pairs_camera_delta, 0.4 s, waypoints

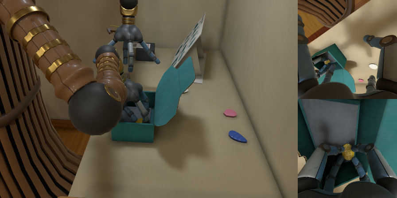R -41 81 1080, 36 80 48, 62 17 -76, 41, tips 0 -26 178, 29 1 179, 0 34 180, -27 -2 178. L -97 -158 1264, -4 95 31, -21 -31 93, 136, tips 0 78 179, 146 0 158, 0 -78 179, -142 0 161. Base. Camera 689, 3 -85 -53

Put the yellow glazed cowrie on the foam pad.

R: position x=+0 y=+0 z=+0 rotation rx=+0.1 ry=+0.0 rz=+0.0 grip=-14 thumb thumb_x=+0 thumb_y=+6 thumb_z=-3 index index_x=-11 index_y=-1 index_z=-5 middle middle_x=+0 middle_y=-13 middle_z=-5 ring ring_x=+9 ring_y=+3 ring_z=-4 | L: position x=+0 y=+1 z=-2 rotation rx=+0.2 ry=-0.3 rz=+0.0 thumb thumb_x=+0 thumb_y=+0 thumb_z=+0 index index_x=+1 index_y=+0 index_z=+0 middle middle_x=+0 middle_y=+0 middle_z=+0 ring ring_x=-2 ring_y=+0 ring_z=-2 | base forward=+0 left=+0 turn_left=+0.0
